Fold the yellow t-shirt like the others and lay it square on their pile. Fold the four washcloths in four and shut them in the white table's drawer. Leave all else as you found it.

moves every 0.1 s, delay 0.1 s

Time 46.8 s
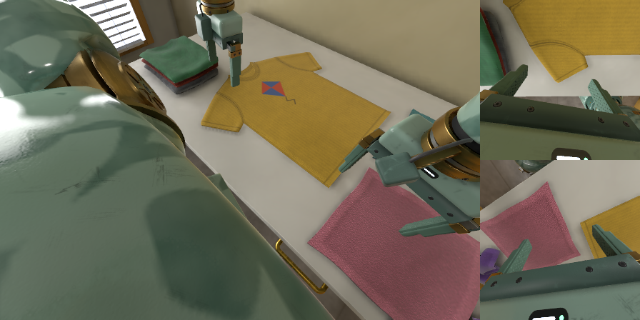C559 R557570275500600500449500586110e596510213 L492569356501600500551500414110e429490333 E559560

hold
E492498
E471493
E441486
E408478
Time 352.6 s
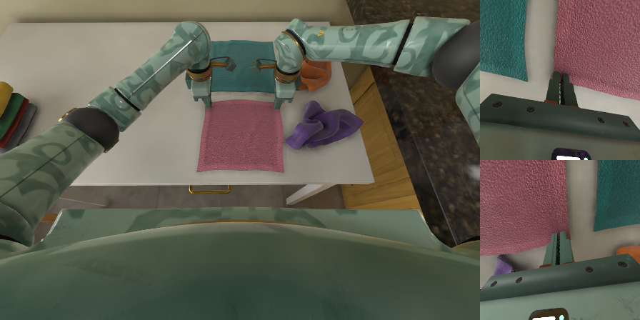C568 R535624348500600500501500600003e589544307 L476624350500600500499500400004e428578296 E500569

R499471489 L499470490
R500470485 L499470486
R500482489 L499481489500501500500
hold
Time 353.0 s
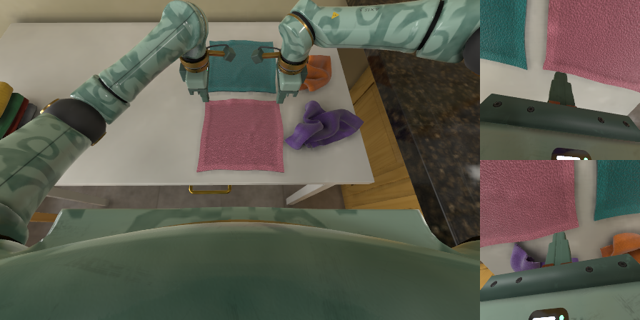C568 R535613344500600501502499600000e593538306 L476613345500600500499500400000e423574298 E500569

hold
R500504500500500500540 L500504501500500500540
R500508500500500500540 L500508501500500500540
R500513502500500500535 L501514501500500500540
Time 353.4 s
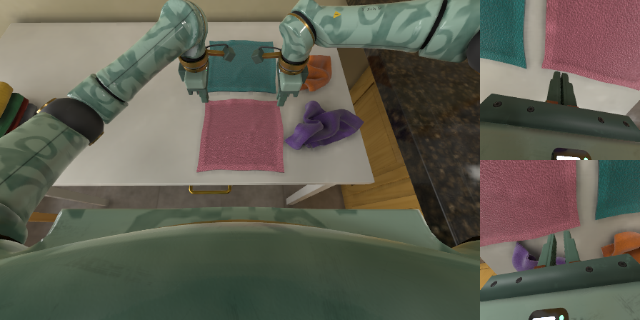C568 R535615344500600500502500600040e593539306 L475615345500600500498500400033e424574297 E500569

R499517503 L501517502500500500517
R499519502 L501519503500499500500
R500518502500499500500 L501518502
R500514502 L500514502
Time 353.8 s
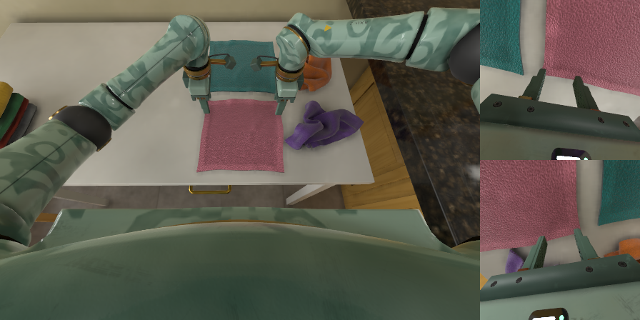C568 R535622345500600500501500600050e591544306 L476622347500600500499500400050e426578295 E500569

R500509501 L500510501500500500500
R499505500
hold
L500499500
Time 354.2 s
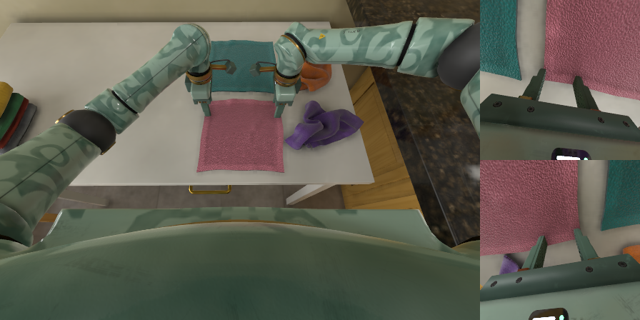C568 R534625346500600500501500600050e590545306 L476625347500600500499500400050e427579295 E500569

hold
L500500500
R501501500 L500501499
R501502500 L500502499
R500503499 L500503500
R500503499 L500503500
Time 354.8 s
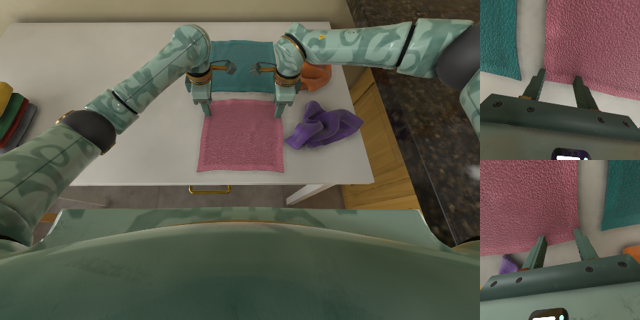C568 R535626346500600500501500600050e590546306 L476626347500600500499500400050e427579295 E500569

R500503499 L500502499
R500503499 L500502499
L500503500
R500503499
hold
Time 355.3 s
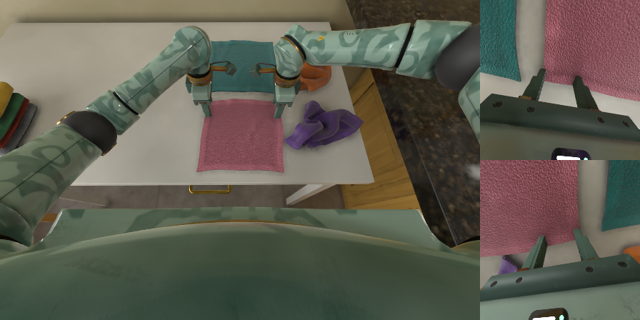C568 R534626346500600500501500600050e590546307 L476626348500600500499500400050e427580295 E500569

hold
R500503499499500500490 L500503499500500500490
R500503499499500500490 L500503499500500500490
R500503499500500500490 L500502500500500500490
R500503499500500500490 L500503500500500500490
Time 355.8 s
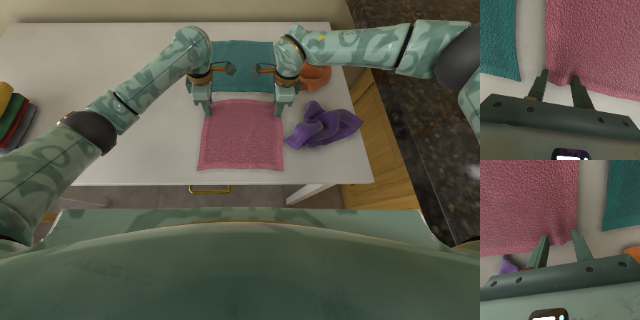C568 R534626346500600500501500600031e590546307 L476626348500600500499500400040e427580295 E500569

R500503499500500500490 L500503500500500500490
R500503500500500500490 L500502499500500500490
R500503500500500500490 L500503499499499500490
R500503500499500500490 L499503500499499500490
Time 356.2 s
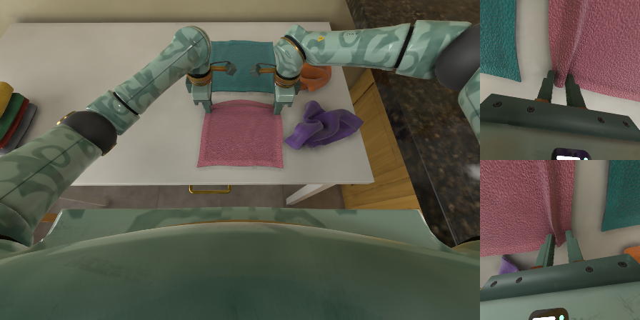C568 R534626346500600501501499600014e590546307 L476626347500600500499500400015e427580295 E500569

R501503499499500500494 L499503500500500501492
R501503499500500500494 L499503500500500501493
L499502500500500500495
L499503500500500500495
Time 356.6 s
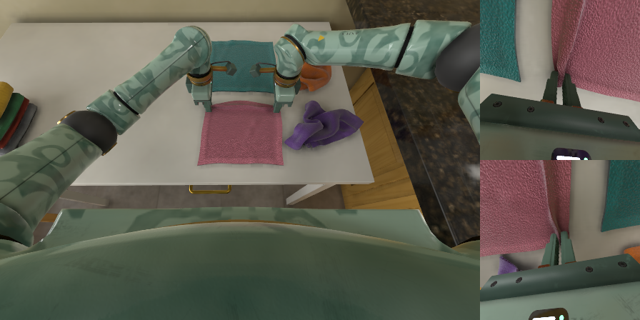C568 R534626346499600500501500600006e590546307 L476626348500600500499500400010e427580295 E500569

R501504499 L499503500500500500495
hold
hold
R501503499
hold
hold
hold
R501504499
hold
hold
hold
R501503499
hold
hold
hold
R501504499
hold
hold
hold
hold
R501503499
hold
hold
R501504499
hold
hold
hold
R501503499
hold
hold
R501504499
hold
hold
hold
hold
R501503499
hold
hold
R501504499
hold
hold
hold
hold
R501503499
hold
hold
R501504499
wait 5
R501496499500500499500 L499496499501500501500
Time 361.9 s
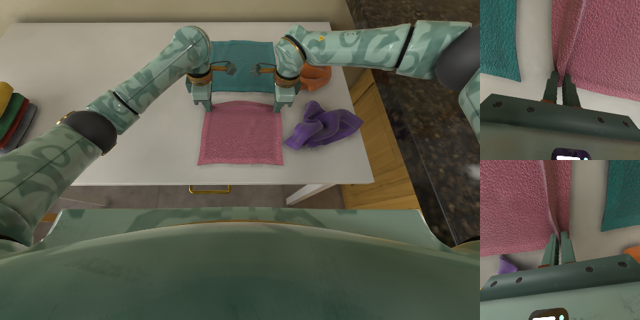C568 R534626346499600501501499600006e590546307 L476626348501600500499500400010e427580295 E500569

R500488498501500499500 L499488498503500501500
R500478495503500499500 L500478495504500501500
R500472490505500499500 L500471491505500500500
R500471486505500500500 L499470487505500500500
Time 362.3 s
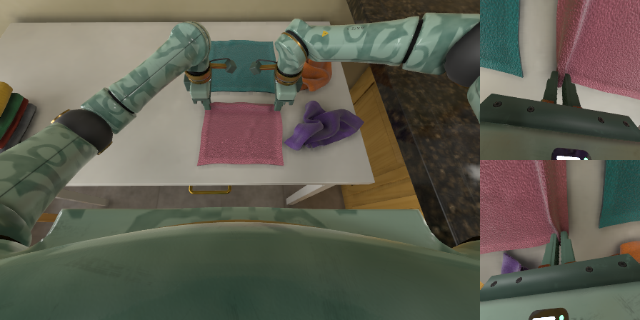C568 R534620344501600504501496600006e593540306 L476620346499600505499505400010e423577295 E500569

R499474483505500500500 L499473484504500500500
R499477480505500500500 L499476480504500500500
R500480477504500500500 L499480476505500500500
R500484474504500500500 L499484474505500500500
